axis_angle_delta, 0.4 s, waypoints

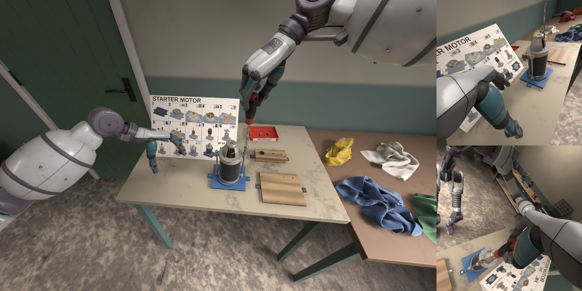R 640 -53 380, 10 12 -99, -56 83 5, 12, tips 20 37 153, 23 81 155, 9 56 79. L 618 244 125, -18 -25 -95, -81 58 0, 111, tips 21 8 153, 34 -123 155, 9 -124 154. Base. Camera 205 8 611, 73 7 -69, 9 -100 0

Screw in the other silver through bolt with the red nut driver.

right position: 0.1 0.0 -0.6; rotation: -1.00 -0.01 -0.02 0.5; gripper: 0.0; thumb: 0.6 4.2 -1.8; index: 0.8 -4.1 -1.9; middle: 0.0 0.0 0.0
left position: 0.0 0.0 0.0; gripper: 11.1; thumb: 0.0 -0.1 0.0; index: 0.0 0.0 0.0; middle: 0.0 0.0 0.0
base: 0.0 0.0 0.0
